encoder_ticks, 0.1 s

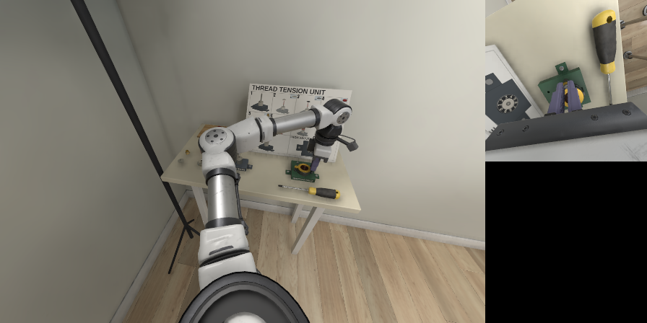R joints -17 98 84 91 82 96 34, 719 -266 53, 0 0 -100, -95 32 0, 8. Torso joints 539. Base. Head 1 42. Camera 253 2 497, 74 2 -67, 2 -100 0
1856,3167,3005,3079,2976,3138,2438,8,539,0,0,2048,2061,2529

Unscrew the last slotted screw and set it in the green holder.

1853,3177,3012,3080,2965,3130,2121,0,537,0,0,2048,2061,2529
